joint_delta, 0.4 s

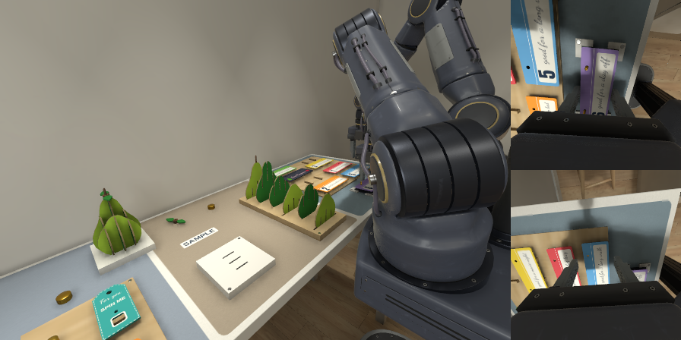R joints -2 25 -31 110 -8 40 -110, 395 -369 56, 0 0 -100, -100 0 0, 67. L joints -52 70 13 79 -29 53 -9, 298 -241 16, 0 0 -100, -100 -1 0, 58. Torso joints 505. Base. Camera -4 543 343, 72 -61 -32, -66 -74 -8

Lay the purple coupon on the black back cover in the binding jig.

L501511498491499497498490 B500500500
